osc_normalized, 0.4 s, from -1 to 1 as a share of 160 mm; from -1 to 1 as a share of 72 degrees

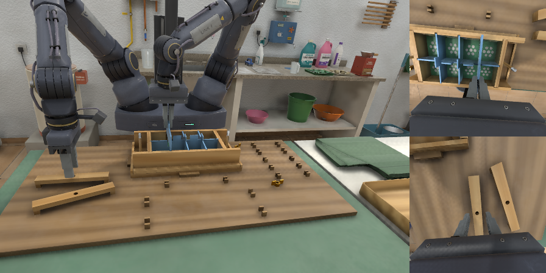R 497 -305 63, 0 0 -100, 100 1 0, 36. L 372 -44 132, 0 0 -100, 1 -100 0, 3. Base. Camera 1114 -108 452, -87 22 -43, 21 98 7

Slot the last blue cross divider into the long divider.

[0.000, 0.000, 0.000, 0.000, 0.000, 0.000, 0.34, -0.001, -0.004, -0.059, 0.000, 0.000, 0.000, 1.00, 0.000, 0.000, 0.000]
